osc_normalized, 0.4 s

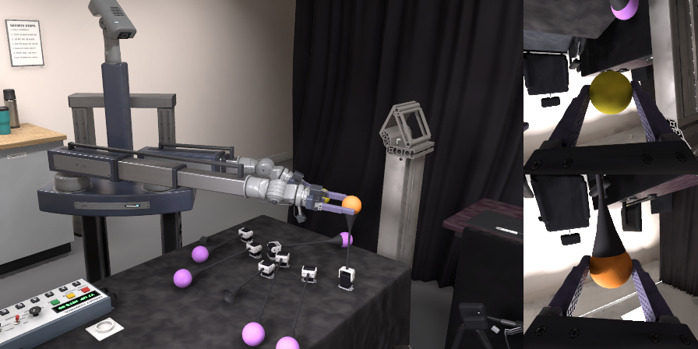R 502 832 285, 31 95 -10, -92 33 21, 58. L 218 794 213, 24 88 -40, -97 26 0, 58. Camera 1839 473 793, -96 6 -29, 5 100 1

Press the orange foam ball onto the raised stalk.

[0.000, 0.000, 0.000, 0.000, 0.000, 0.000, -1.00, 0.000, 0.000, 0.000, 0.000, 0.000, 0.000, -0.20]
